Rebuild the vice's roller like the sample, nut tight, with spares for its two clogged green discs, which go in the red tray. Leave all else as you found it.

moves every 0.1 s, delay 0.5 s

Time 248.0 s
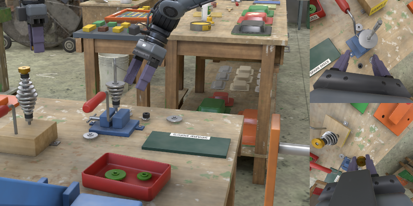C519 R417571574500600500453500588027e370469618 L487598571457587475450500587063e571511536

L521521504e526517517
L513515502e519513513
L508509501e512508509
L503504500
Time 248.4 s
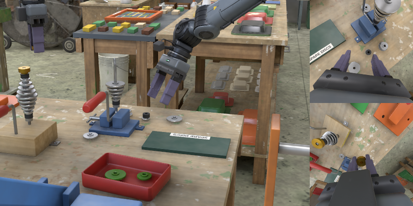C519 R418571574500600500453500588027e370469618 L504610576457587475450500587063e582512537

hold
hold
hold
L500505500e502504504
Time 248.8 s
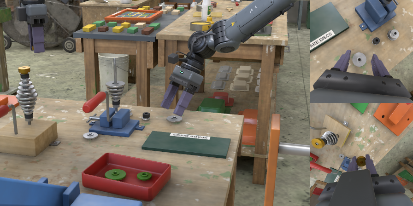C519 R417571574500600500453500588027e370469618 L513619577457587475450500587063e593519544

L500511500e504508507
L500512500e504509508
L500509499e504507507
L500505499
hold
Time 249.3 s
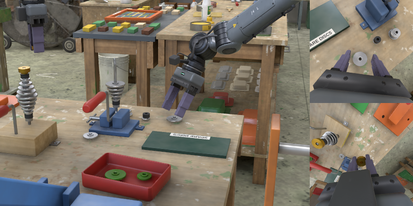C519 R417571574500600500453500588027e370469618 L513619577457587475450500587063e594520545

hold
L500500500500500500460
L500500500500500500460
L500500500500500500460
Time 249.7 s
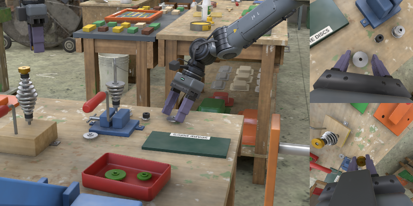C519 R417571574500600500453500588027e370468618 L513624577457587475450500587063e596523549

hold
L500500500500500500460
L500500500500500500490
L500499500500500500490
L500499500500500500490
L500500500
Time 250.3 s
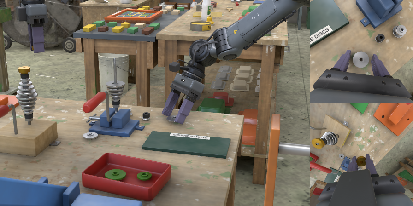C519 R417571574500600500453500588027e370468618 L513624577457587475450500587057e596523549

hold
hold
hold
hold
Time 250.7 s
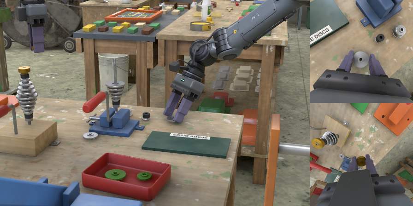C519 R417571574500600500453500588027e370468618 L513624577457587475450500587048e596523549

L500496500
L499490500e510499503
L495478499e519499507
L490466497e521497508
L483457494e513493502
L476455493
L473457493e492496492
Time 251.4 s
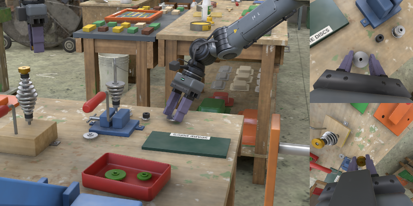C519 R417571574500600500453500588027e370468618 L513623577457587475450500587047e596523549

L474462494e487502495
L475465493e483511500
L476468493e474516501
L476469493e459510492
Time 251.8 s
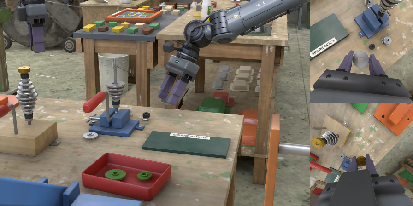C519 R418571574500600500453500588027e370468618 L507607576457587475450500587047e603522551

L471467492e442499481
L466465489e430480473
L463469489e432462470
L465476490e443453474
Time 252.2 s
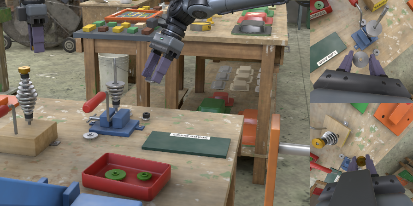C519 R417571574500600500453500588027e370468618 L496590573456586475450500587047e598522549

L472489493e461462484
L479500495e477476492
L489505497e491490497
L496505499e499499500
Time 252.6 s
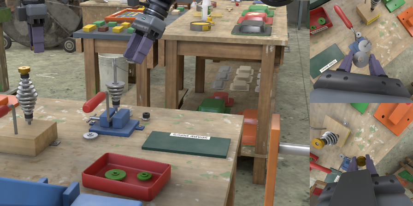C519 R417571574500600500453500588027e370468618 L482575569456586475450499587047e576521542

L500506500
L500505500
hold
hold
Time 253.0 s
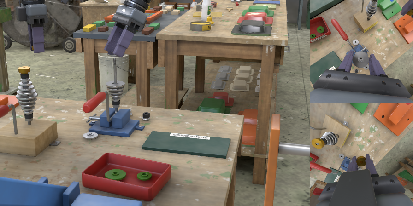C519 R417571574500600500453500588027e370469618 L471571566457587475450500587047e557505535

hold
L501503500
L501507500
L500508500
